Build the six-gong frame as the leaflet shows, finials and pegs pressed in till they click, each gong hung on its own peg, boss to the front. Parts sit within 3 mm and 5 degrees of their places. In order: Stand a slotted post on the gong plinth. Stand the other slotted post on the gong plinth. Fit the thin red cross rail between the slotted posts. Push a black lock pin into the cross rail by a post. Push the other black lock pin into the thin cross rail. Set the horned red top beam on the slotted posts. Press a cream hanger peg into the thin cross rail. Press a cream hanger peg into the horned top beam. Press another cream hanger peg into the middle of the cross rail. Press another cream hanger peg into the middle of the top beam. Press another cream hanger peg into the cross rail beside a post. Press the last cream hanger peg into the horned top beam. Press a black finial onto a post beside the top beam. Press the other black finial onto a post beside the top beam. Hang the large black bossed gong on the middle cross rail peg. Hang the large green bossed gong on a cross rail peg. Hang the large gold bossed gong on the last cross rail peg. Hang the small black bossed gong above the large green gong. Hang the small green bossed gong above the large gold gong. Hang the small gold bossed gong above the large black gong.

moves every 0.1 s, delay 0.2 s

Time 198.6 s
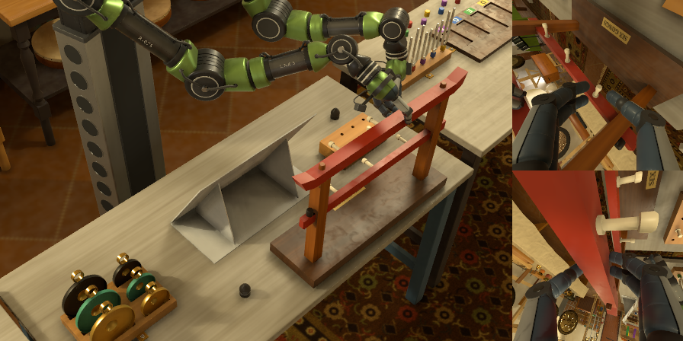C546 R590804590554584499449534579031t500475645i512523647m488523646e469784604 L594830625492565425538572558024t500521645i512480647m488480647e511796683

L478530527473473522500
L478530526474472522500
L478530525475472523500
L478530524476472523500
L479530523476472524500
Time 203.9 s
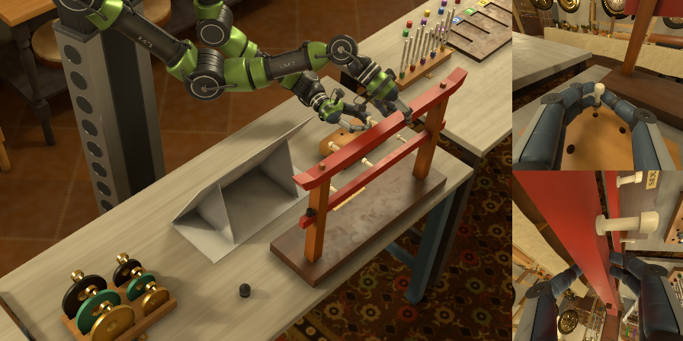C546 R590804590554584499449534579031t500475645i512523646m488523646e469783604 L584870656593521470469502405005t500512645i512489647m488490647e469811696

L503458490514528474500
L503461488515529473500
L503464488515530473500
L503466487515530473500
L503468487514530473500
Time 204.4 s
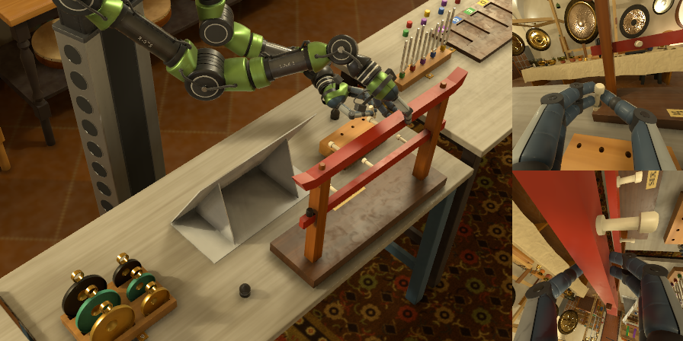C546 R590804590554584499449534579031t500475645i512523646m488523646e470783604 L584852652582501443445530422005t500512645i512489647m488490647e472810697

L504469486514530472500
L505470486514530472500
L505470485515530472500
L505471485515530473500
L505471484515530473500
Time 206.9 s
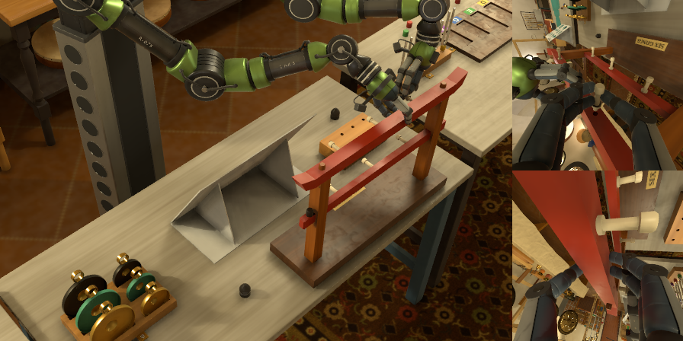C546 R590804590554584499449534579031t500475645i512523646m488523646e469784604 L596805615454551427542585533005t500512645i512489647m488490647e534774675

L504502498501497501500
L506501496501494501500
L507501495
L507502494
L507502494
L507502495
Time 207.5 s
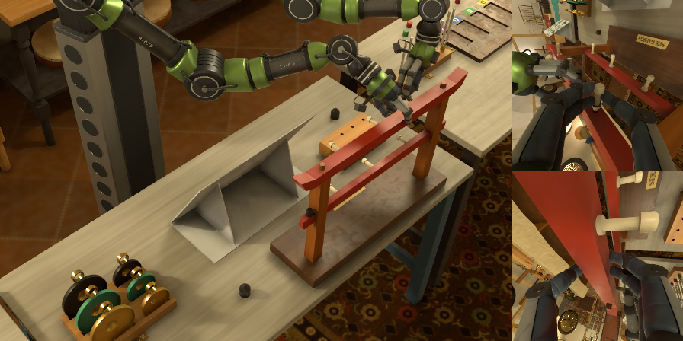C546 R590804590554584499449534579031t500475645i512523646m488523646e469784604 L596805614457551426540585536005t500512645i512489647m488490647e534774675

L507502496
L506502497
hold
hold
hold
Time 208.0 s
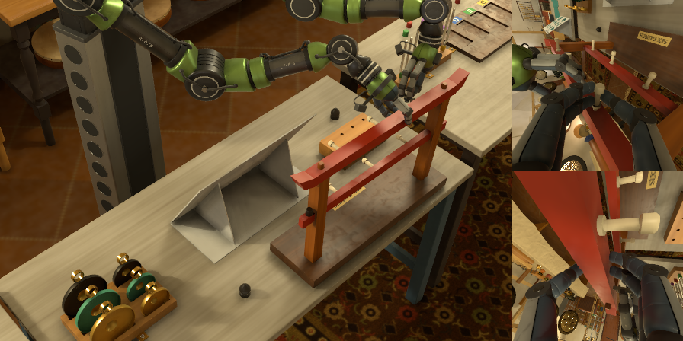C546 R590804589554584499449534579031t500475645i512523646m488523646e469784604 L598805612458551425539585536005t500512645i512490647m488490647e535772674

L505502497t500489495i500511495m500511495
L507502495t500482491i500516492m500516492
L509502492t500481491i500517492m500517492
L511502491
L511502490
Rm500488497 L512502489
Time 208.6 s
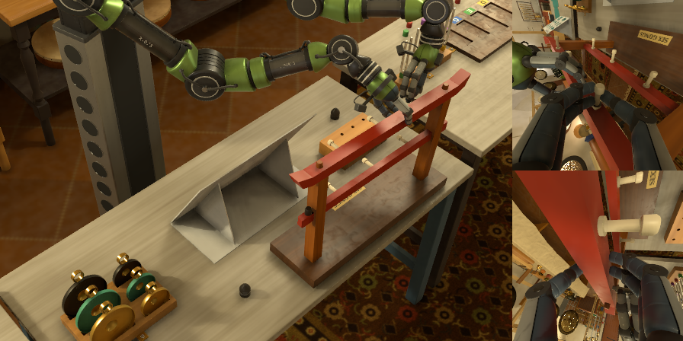C546 R590804589554584499449534579031t500475645i512523646m488523646e469783604 L599804611458551425539585536004t500511645i512490646m488491646e536771673

hold
Ri500487496m500491497 L508502493500499500500
L503502499
L500502503
L497503506
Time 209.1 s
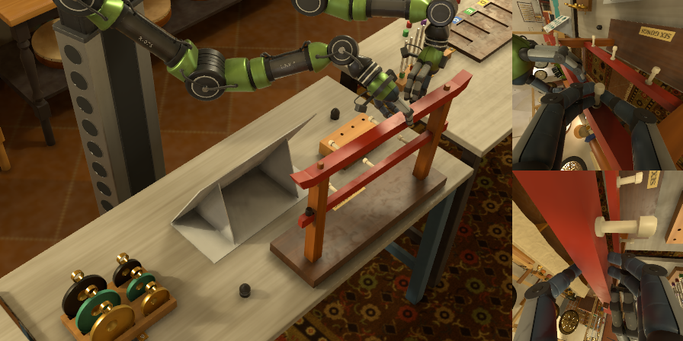C546 R591804589554584499449534579032t500472645i512521645m488521646e470783604 L601804609457551425539585536004t500511645i512490646m488490646e539767672

Rt500524491 L497503507
L498503505
Rt500521492m500488496 Lt500484492i500515493m500515493
L501502502t500488495i500512495m500512495
Ri500483495m500485496 L502502501
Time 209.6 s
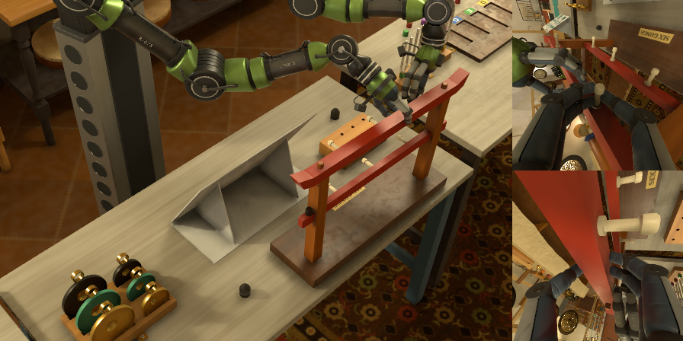C546 R590804590554584499449534579031t500475644i512524646m488524646e469784604 L599804611458551425539585536004t500511645i512490646m488491646e536770673

hold
Lt500485493i500514494m500513494
Lt500483492i500516493m500515493
Lt500481491i500517492m500516492
Rt500515495i500488496m500489497 Lt500486493i500513494m500512494
Rt500505499i500496499m500496499 Lt500495498i500504498m500504498
Rt500499500i500501500m500501500 Lt500501500i500499500m500499500
Rt500498500i500502500m500502500 Lt500502500i500498500m500498500
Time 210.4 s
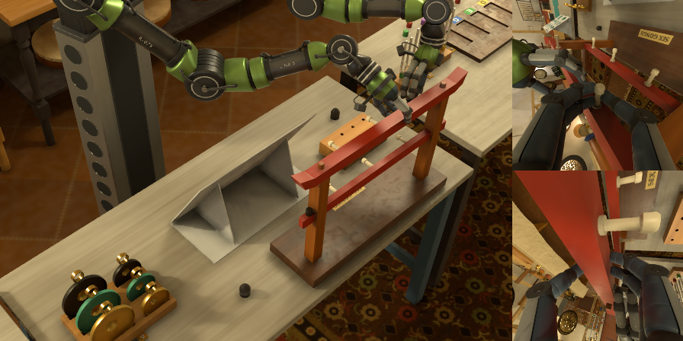C546 R590804590554584499448534579031t500476644i512524646m488524646e469784604 L599804611458551425539585536004t500512645i512490646m488491646e536771673

Rt500497500i500503500m500503500 Lt500503500i500497500m500497500
Rt500496500i500504500m500504500 Lt500504500i500496500m500496500
Rt500493500i500507500m500506500 Lt500507500i500492499m500491500
Ri500505500 Li500493500m500493500
Ri500503501 Li500495500
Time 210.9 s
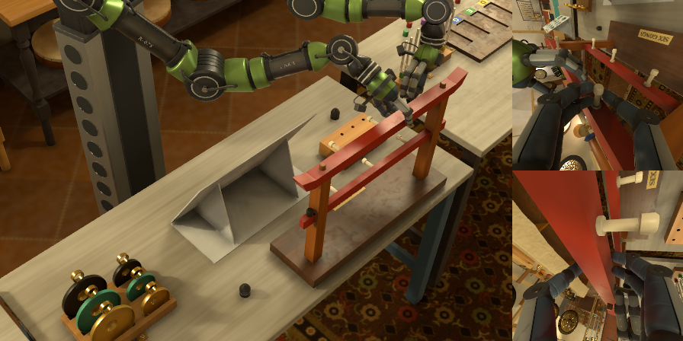C546 R590804589554584499449534579040t500471645i512528646m488528646e469784604 L599804611458551425539585536013t500516645i512485647m488487646e536771673

Rt500499501i500501501m500502501 Li500498500
R502501500 L503502500m500499500
R499496500 L505500504
R494489500t500504500i500496500m500496500 L508496509
R487479501501501500500t500505499i500496499 L512492515
R480473501504503500500t500503500i500497500 L514488520
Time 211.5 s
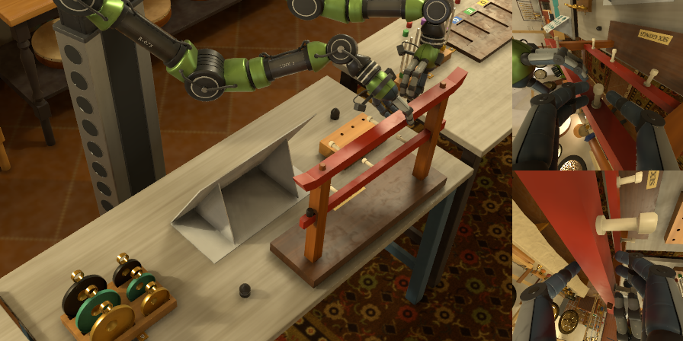C546 R590803589554584499449534579049t500466646i512533647m488533647e469784604 L599804612458551425539585536024t500521645i512480646m488480646e536771673

R468473503512509499500t500506499i500495499m500495499 L517486526499500498500
R457479503521517498500t500500501i500499500m500499500 L518486531498499496500
R447490503528524497500t500499500 L517489533496499494500
R442500501530528497500 L514492532495499492500
R441510497530531497500 L509496523
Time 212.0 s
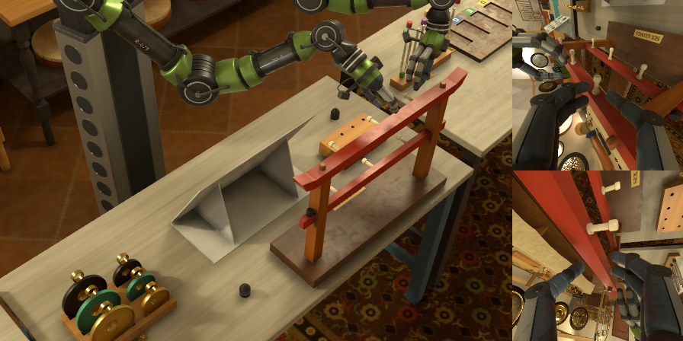C546 R580794590556583503456527586038t500472645i512527646m488528646e465788604 L603799619459552425540584536024t500521645i512480646m488480646e539769677

R443516494529533496500 L506499513497499496500
R446520489528534495500
R449523485527535494500
R453524481526536494500
R456525479525536493500
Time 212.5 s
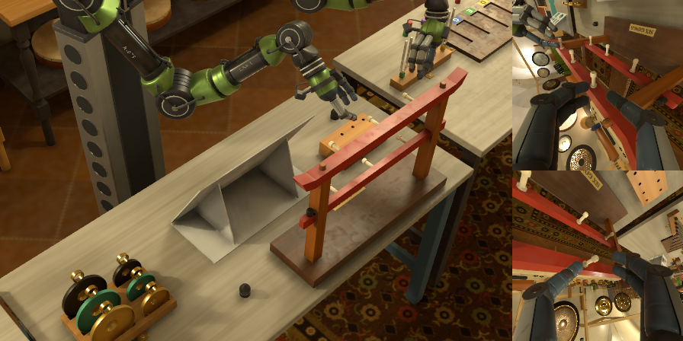C546 R555796588565575510499487599041t500470645i512528646m488529647e450798603 L606796628464551422546583532024t500521645i512480646m488480646e538772682

R459526477524537492500
R462527475523537492500
R464527472522537491500
R466527471522537491500
R468527469522537491500
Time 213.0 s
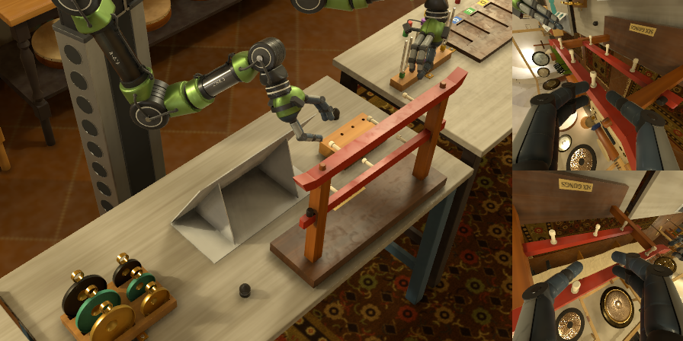C546 R540804580575566501537456582041t500470645i512528646m488529647e434805601 L606796628464551421546583532024t500521645i512480646m488480646e538772682

R470528468521537491500
R471528467521537491500
R472529466521537491500
R473529465522537491500
R474530464522537491500
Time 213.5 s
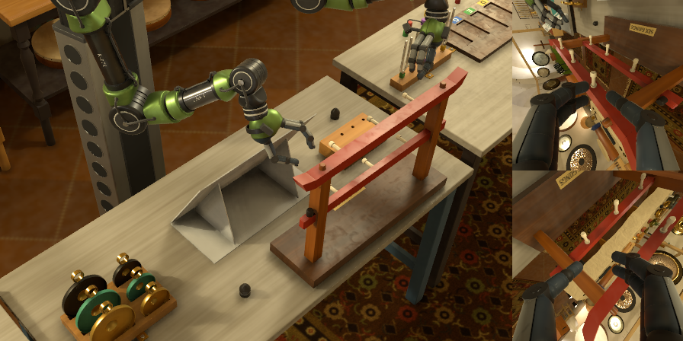C546 R527814568578559481561431539041t500470645i512528646m488529647e421809600 L606796628464551421546583532024t500521645i512480646m488480646e538772682

R475531464522537492500
R476531464523537492500
R476532464523537493500
R476533463524536493500
R476535463525536494500
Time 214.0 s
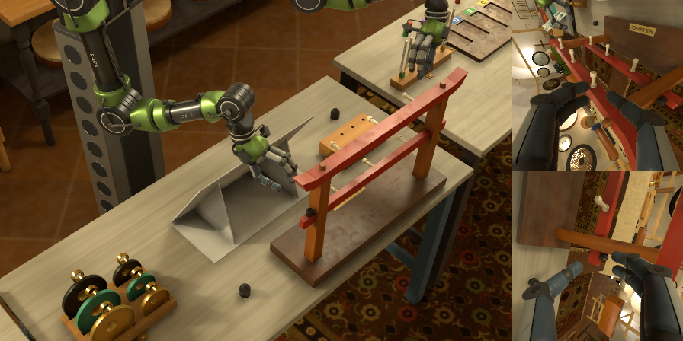C546 R515826552569559459557420480041t500470645i512528646m488529647e414810600 L606796628464551421546583532024t500521645i512480646m488480646e538772682

R477536464526535495500
R477537465526535496500
R477539465527534497500
R477541466528534498500
R477543468529533499500
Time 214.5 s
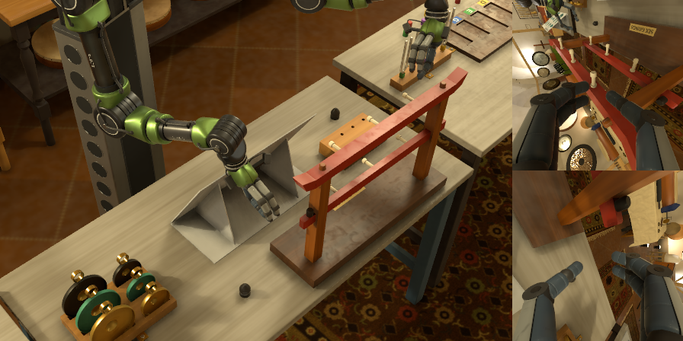C546 R506838538554569452532430436041t500470645i512528646m488529647e413810598 L606796628464551421546583532024t500521645i512480646m488480646e538772682

R478545469530532500500
R479546471530531501500
R480548474531531502500
R481549477531530503500
R486547481529527504500
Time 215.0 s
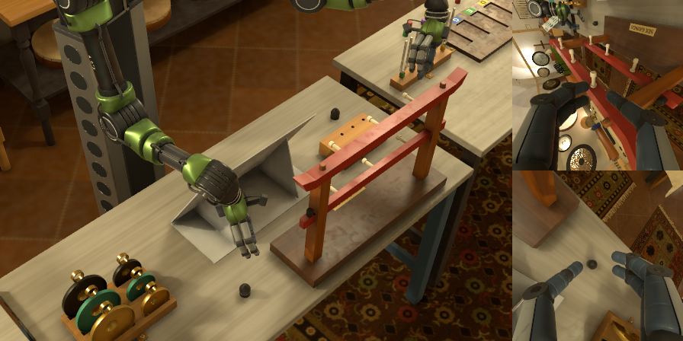C546 R497855526535586463496462408041t500470645i512528646m488529647e417809590 L606796628464551421546583532024t500521645i512480646m488480646e538772682

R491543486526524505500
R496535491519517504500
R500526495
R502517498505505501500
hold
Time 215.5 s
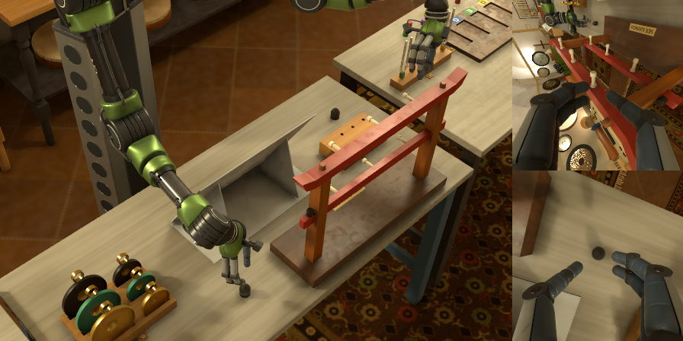C546 R490874519520597489461498408041t500470645i512528646m488529647e423805578 L606796628464551422546583533024t500521645i512480646m488480646e538772683

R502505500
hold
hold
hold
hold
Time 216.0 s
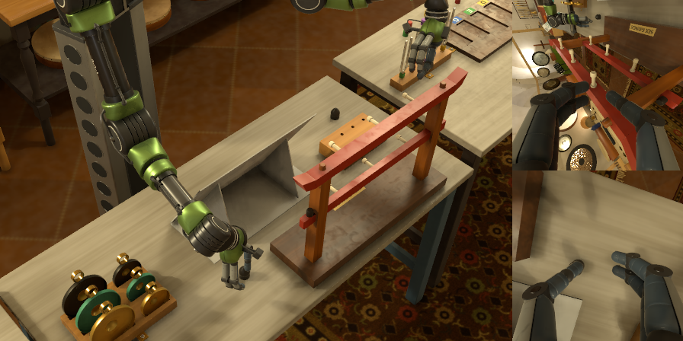C546 R491877518519598491459500409041t500470645i512528646m488529647e424804575 L606796628464551421546583532024t500521645i512480646m488480646e538772683

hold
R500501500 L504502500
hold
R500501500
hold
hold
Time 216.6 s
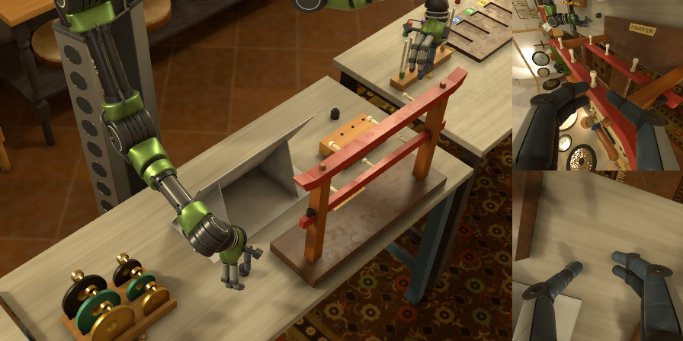C546 R490877518519598491459500409041t500470645i512528646m488529647e424804575 L607796628464551421546583532024t500521645i512480646m488480646e538772683

R502500503503506502500
R503499505507514505500
R503497507512523508500
R504496507516531510500
R504495507519535511500
R504495507520537512500
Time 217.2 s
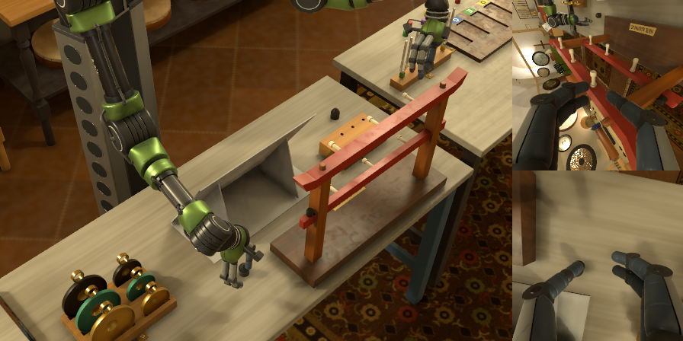C546 R490876520513599496445504416041t500470645i512528646m488529647e425804575 L607796628464551421546583532024t500521645i512480646m488480646e538772683

R504495507520538512500
R503496507520538512500
R503497507520538512500
R503498507519538512500
R503503508518537512500
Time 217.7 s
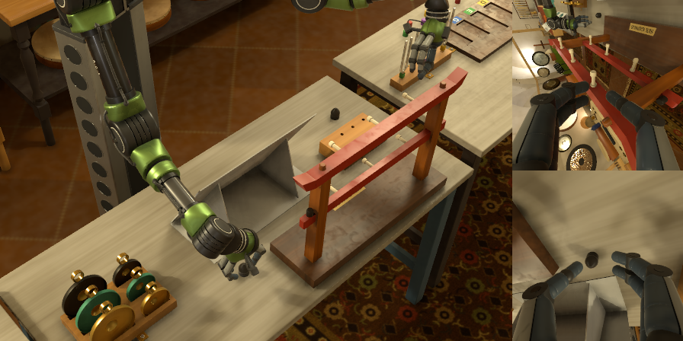C546 R491874523501598520411510456041t500470645i512528646m488529647e426802573 L607796628464551422546583532024t500521645i512480646m488480646e538772683

R503508509517533510500
R502512509512524507500
R502514508507514504500
R501512507503507502500
R502509504
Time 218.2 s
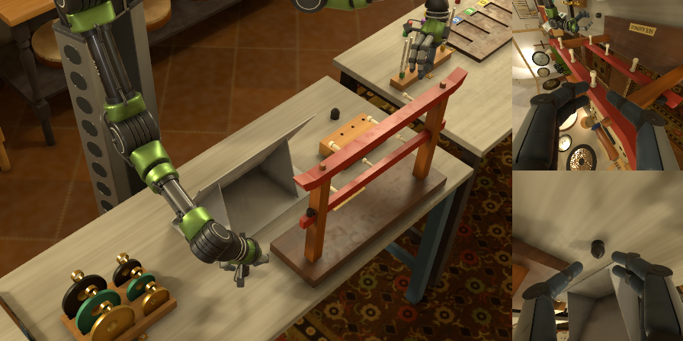C546 R491875526501592540400502497041t500470645i512528646m488529647e427802572 L607796628464551421546583532024t500521645i512480646m488480646e538772683

hold
hold
R501502500
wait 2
R501504502
R502508503
R502513506
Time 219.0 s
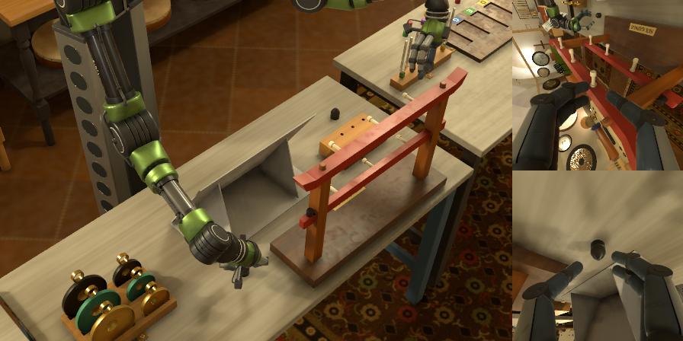C546 R491878528502591542400500503041t500470645i512528646m488529647e426802572 L607796628464551421546583532024t500521645i512480646m488480646e538772683

R502517507
R502519508500500501500
R502520509
R502520509
R502519508t500504500i500497500m500496500
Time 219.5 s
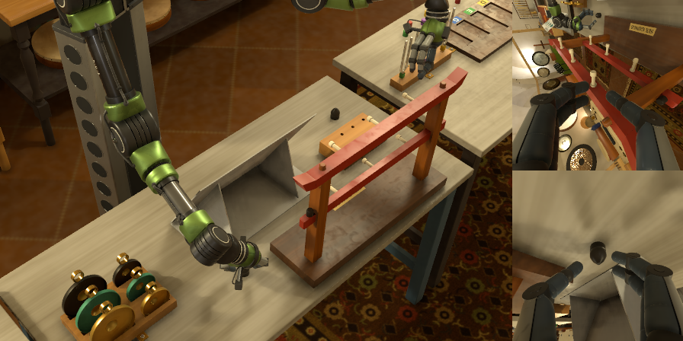C546 R492882530502591542400500503041t500470645i512528646m488529647e427802572 L607796628464551421546583532024t500521645i512480646m488480646e538772683

R502514506t500505500i500496500m500495500
Rm500495500
Rt500505500i500496500m500495500
Rt500504500i500496500m500495500
R501502500t500504500i500496500m500495500
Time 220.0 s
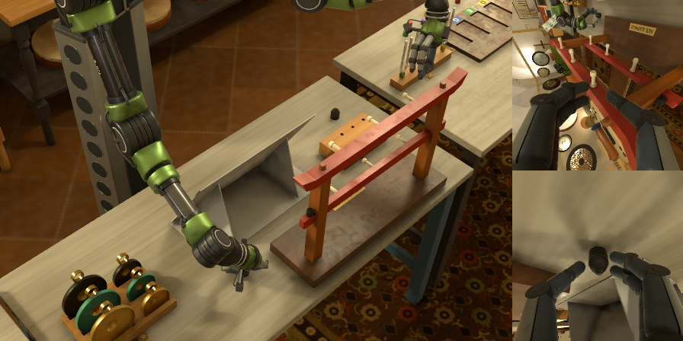C546 R492888533501591542400500503035t500473645i512526646m488525647e427802572 L607796628464551421546583532024t500521645i512480646m488480646e538772683

R501502500t500504500i500496500m500495500
Rt500504500i500496500m500495500
Rt500499500i500501500m500495500
Rt500502499i500499500m500498499
Rt500506498i500496499m500496498
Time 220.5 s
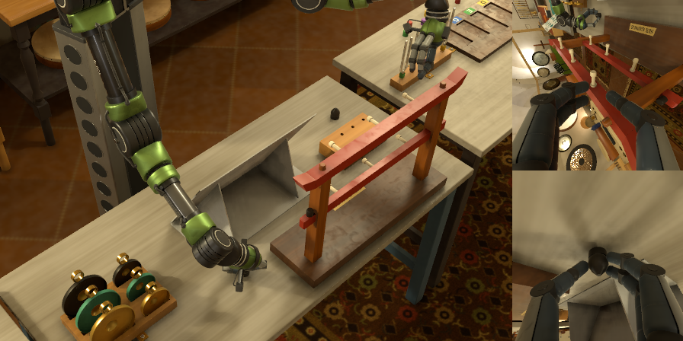C546 R492888533501591542400500503024t500479646i512521647m488518647e427802572 L607796628464551421546583532024t500521645i512480646m488480646e538772683

Rt500511496i500493498m500494497
R501501500t500508498i500495499m500495499
R501496500m500495498
R501489500i500494498
R502481500
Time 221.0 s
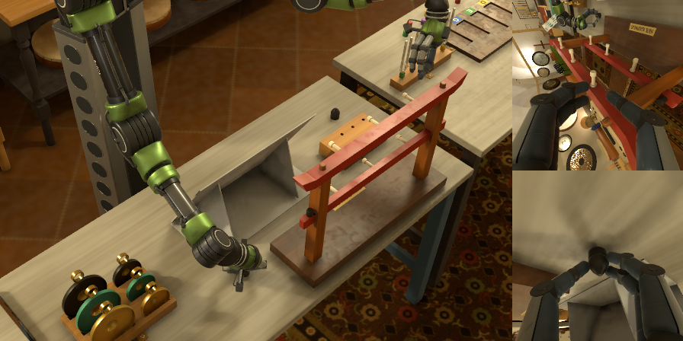C546 R492888533501591542400500503022t500480645i512521646m488517646e427802572 L607796628464551421546583532024t500521645i512480646m488480646e538772683

R501474500
R501467501
R501460502500499500500
R503450505500497499500
R504440510500496498500
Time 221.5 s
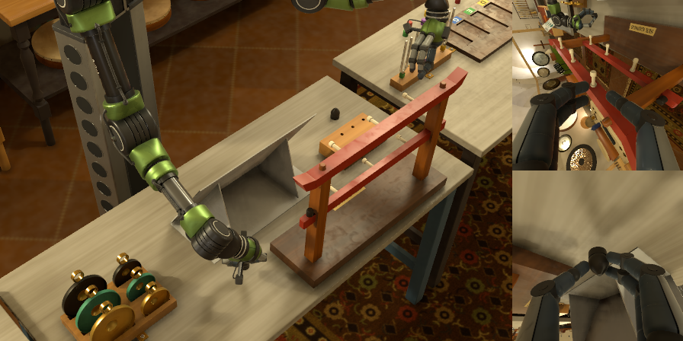C546 R492879533501591542400500503022t500480645i512521646m488517646e425804575 L607796628464551421546583532024t500521645i512480646m488480646e538772683

R507430515499494497500t500508498i500493498m500494499
R510424520499493497500t500509497i500492497m500493498
R514420522499492497500
R517419522500492498500
R521419521500492498500
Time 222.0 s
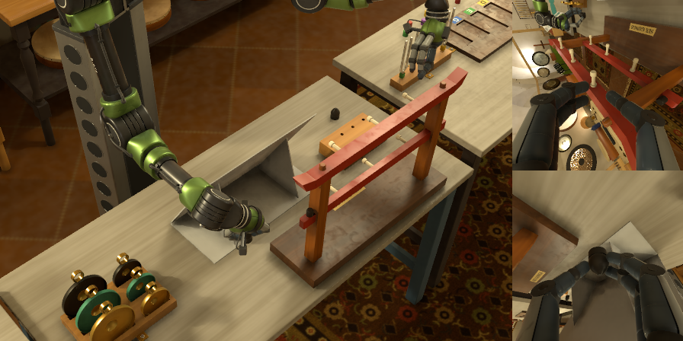C546 R494853537502591540400504497021t500481645i512520646m488517646e422806581 L607796628464551421546583532024t500521645i512480646m488480646e538772683

R524419519500492498500i500491498
R528419516500492499500
R532420512500492500500
R537422508501491500500
R542424504501491501500
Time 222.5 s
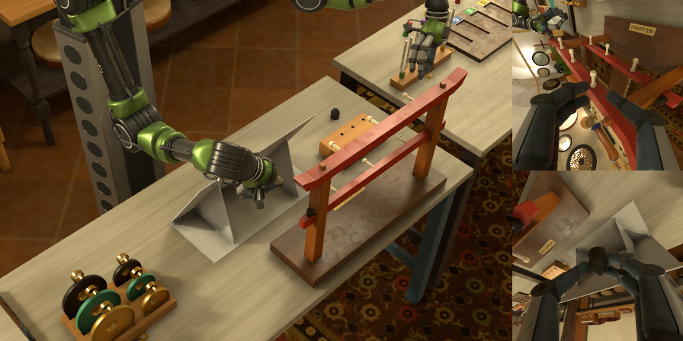C546 R502821545501592539401506487021t500481645i512521647m488517646e428804579 L607796628464551421546583532024t500521645i512480646m488480646e538771682

R548429499501491502500
R555435494501491503500
R561446489502492504500
R563460487502492504500
R557479487501493504500
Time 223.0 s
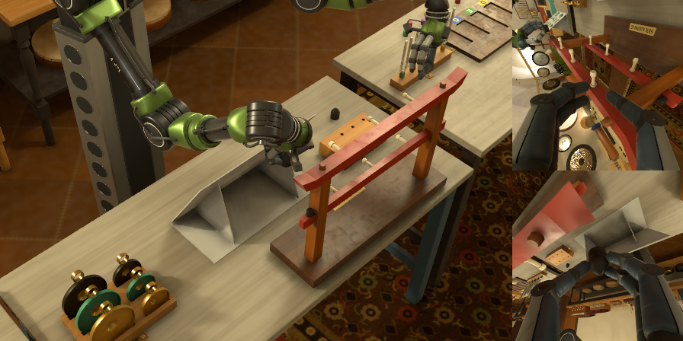C546 R519792545494591540403504475021t500481645i512521647m488517646e448790567 L607796628464551422546583532024t500521645i512480646m488480646e538772682

R547496489500494503500
R531508493 L503502500
R517514496
R507514498
R504510499
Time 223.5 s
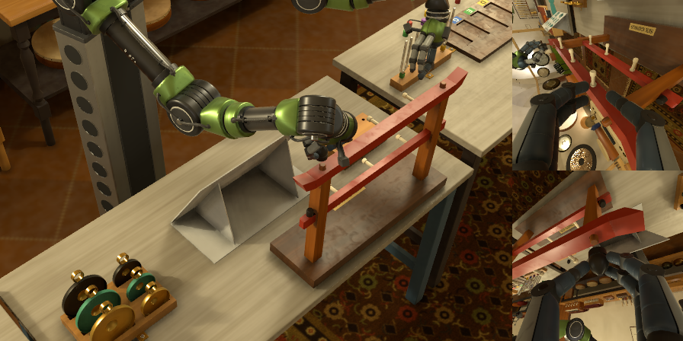C546 R537786541485590541406500466021t500481645i512521647m488517646e466771559 L607797628464551422546583532024t500521645i512480646m488480646e538772683

hold
hold
hold
hold
hold
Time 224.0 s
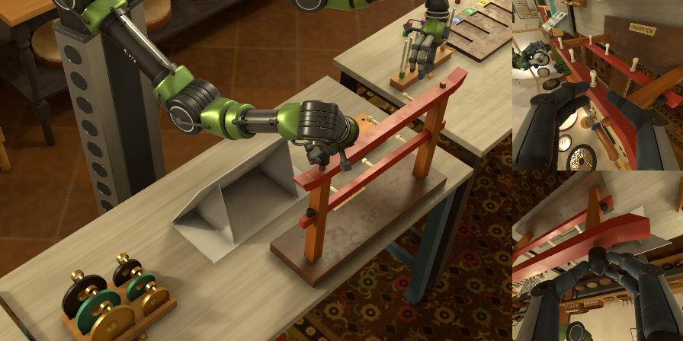C546 R538788541486590540406500466021t500481645i512521647m488517646e466771559 L607796628464551421546583532024t500521645i512480646m488480646e538772683

R503504501499500503500t500515494i500486494m500488495
R504506501498500505500t500523489i500479491m500482492
R504509501498500505500m500481492
R504510500i500478491m500482493
R503512500499500502500
R502513500
R501514500
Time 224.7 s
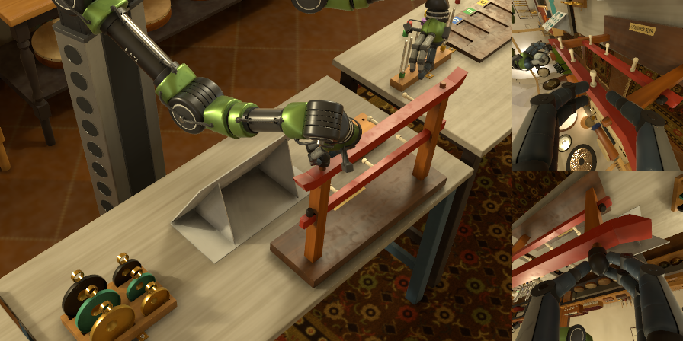C546 R538790541482590539406496467019t500482644i512520646m488516645e468770560 L607796628464551421546583532024t500521645i512480646m488480646e538772683

R502515500
R502514500
R503513500
R502516500
R502518500
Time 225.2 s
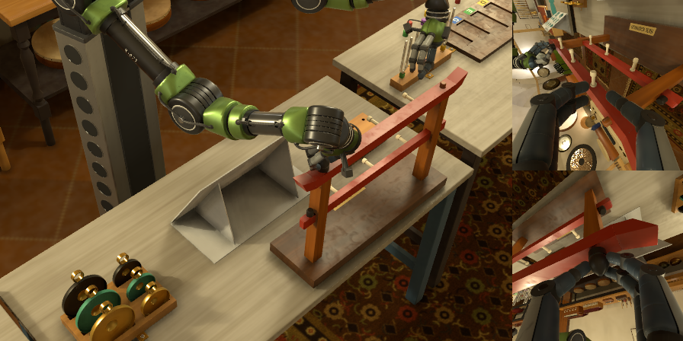C546 R538794541481591538406495467019t500482644i512520646m488515646e467771561 L607796628464551421546583532024t500521645i512480646m488480646e538772682

R502518499t500523490i500480493m500482493
R502517499
R502513499
R502509500
R502505500
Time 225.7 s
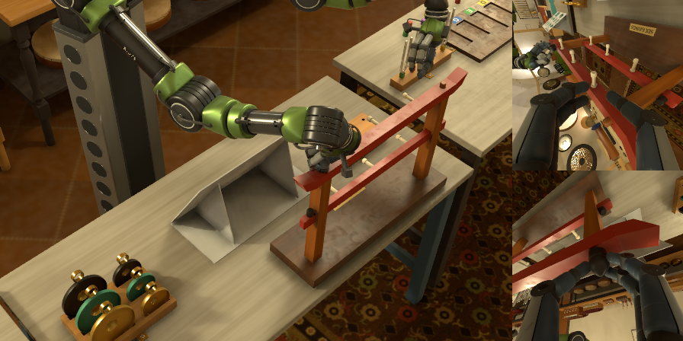C546 R538795541482591538406495467018t500482643i512520646m488516645e467770560 L606796628464551421546583532024t500521645i512480646m488480646e538771682

R501501500
R501500501
R501499501
R501499501
hold
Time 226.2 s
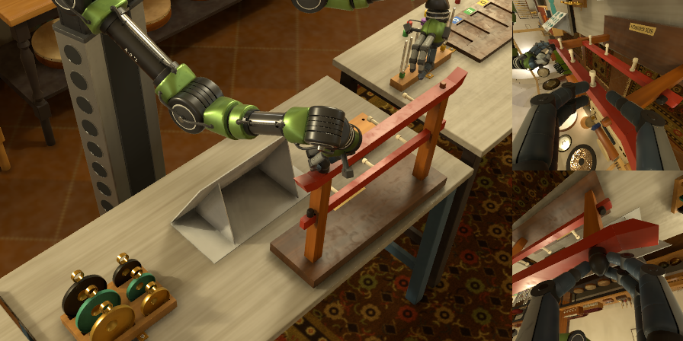C546 R539794541481591538406494467019t500482644i512520646m488515645e467770560 L607797627464551422546583533024t500521645i512480646m488480646e538771682

hold
hold
R502501500 L496513509502500500500t500505500i500496500m500495500
R502502500500500501500t500518493i500484495m500486495 L490524519505499499500t500509500i500491500m500491500
Rt500506498i500495499m500495499 L480539533510498497500
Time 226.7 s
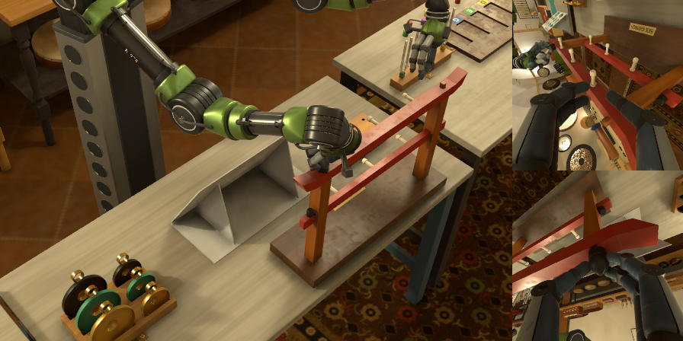C546 R538794541481591538406494467019t500482644i512521646m488515646e467771561 L607796628464551422546583532024t500521645i512480646m488480646e538772683

Rt500499500i500501500m500501500 L473548543514496496500
Rt500498500i500502500m500502500 L467555551518495495500
R502503500t500497500i500503500m500503500 L465557554521494494500
Rt500497500i500504500m500504500 L464557554523494493500
Rt500492500i500506500m500511500 L463557555524494493500
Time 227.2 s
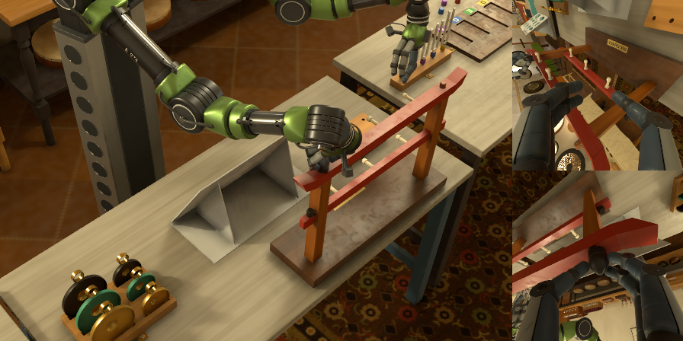C546 R538794541480590538406493467023t500480644i512523647m488517646e467770561 L597812642470564429548574547041t500530645i512471646m488472646e527784686

Rt500493501i500504500m500512500 L463557555526494493500
Rm500508500 L463557555527494493500
Rm500503500 L463558555527493493500
L464559554527493492500
L465561553527493492500
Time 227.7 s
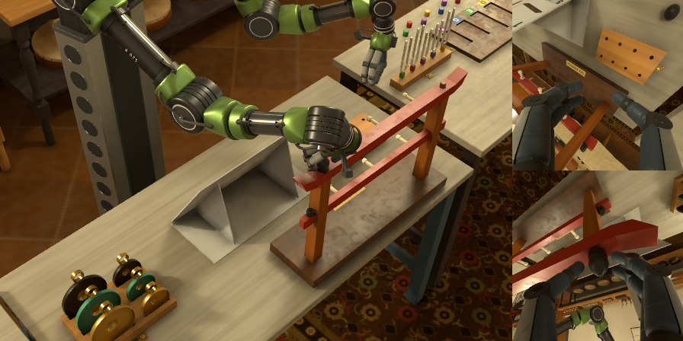C546 R538794541480590538406494467039t500472645i512528647m488529646e467770561 L582834664483586453549549572042t500530645i512471646m488471646e506800690

L466562550527494492500
L470564545525494493500
R503501500 L474564538522495494500
R504496497 L482560528518496495500
R505489495 L488553518514497496500
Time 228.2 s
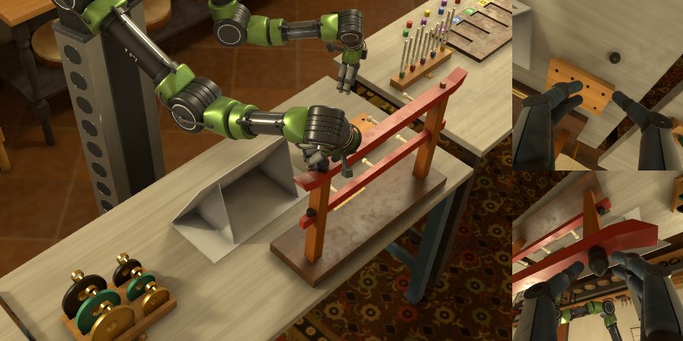C546 R538794541480590538406494467040t500472645i512528647m488529646e467770561 L569858684496599484544516588042t500530645i512471646m488471646e483808693

R507480490 L494542509509498497500
R509473488499500498500 L498531504
R517471490497501490500 L500520501
R525473495495502482500 L501512500
R530480501494503478500
